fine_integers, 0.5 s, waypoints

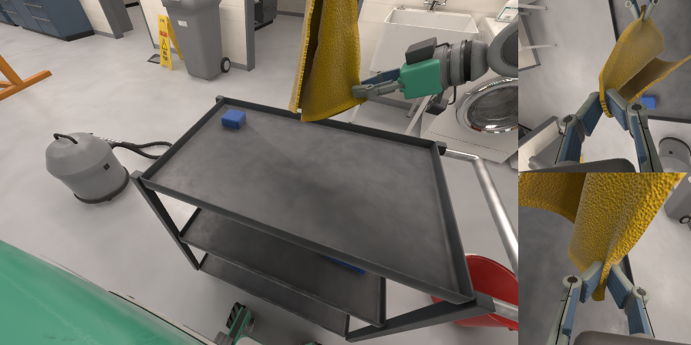R 586 3 1037, 25 81 -53, 97 -20 14, 3. L 583 106 1269, 47 -11 -88, -88 0 -47, 3. Base. Head 23 47. Camera 117 30 1243, 62 26 -74, 39 -92 0
58558,344,103736,-17831,-15640,-11187,347,58317,10580,126941,-19565,20140,-6028,339,0,0,0,4014,8288

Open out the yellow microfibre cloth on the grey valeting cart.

58573,299,103710,-17844,-15649,-11160,4723,58346,10582,126933,-19552,20138,-6046,0,0,-7,0,4014,8288
